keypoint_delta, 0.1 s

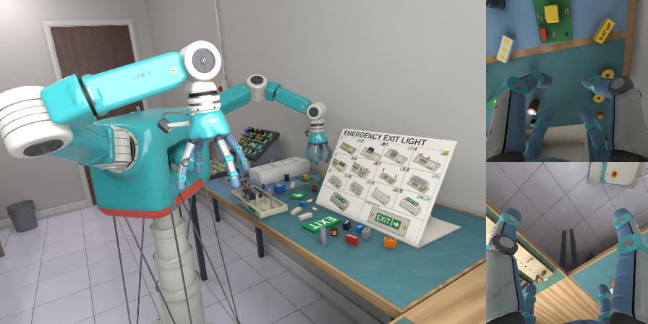R -75 175 611, 1 100 1, 82 -1 57, 126, tips 0 -73 123, 72 0 123, 0 72 123, -72 0 123. L 293 376 1379, -1 100 0, 45 0 89, 51, tips 0 32 123, 32 0 123, 0 -32 123, -32 0 123. Base. Camera 486, -3 25 97, 99 11 0

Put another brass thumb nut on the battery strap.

R501501499 L501501499502499505498499497t500500500i501500500m500499500r500500500 B530504451
